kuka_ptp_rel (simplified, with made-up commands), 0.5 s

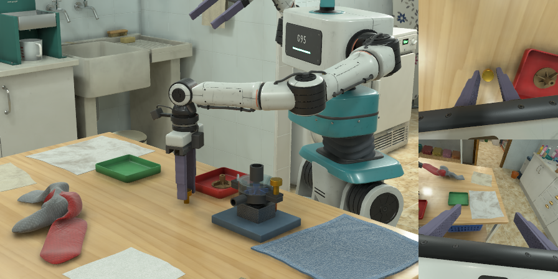R joints 99 124 -37 144 -64 74 19, 300 -362 394, 84 7 -54, 14 -98 10, 128. L joints 79 25 -84 70 -99 88 0, 561 159 31, 0 0 -100, -70 -71 0, 40. Torso joints 392. Base. Camera 1131 1721 668, -36 -89 -29, -93 38 -1

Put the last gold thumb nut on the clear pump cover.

R: PTP_REL {A1 0.10, A2 0.08, A3 -0.02, A4 0.01, A5 0.08, A6 0.03, A7 -0.07}
L: PTP_REL {A1 1.17, A2 0.30, A3 0.79, A4 0.55, A5 0.63, A6 1.61, A7 4.84}
L: GRIP(18.7)
